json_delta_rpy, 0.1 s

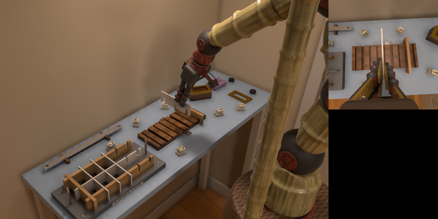R 482 125 159, 35 12 -93, 35 -94 1, 3. Camera -440 662 834, 74 -37 -56, -44 -90 2

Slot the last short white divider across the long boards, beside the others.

{"arm": {"position": {"x": -10.9, "y": 20.1, "z": 0.1}, "grip": 0.00}}
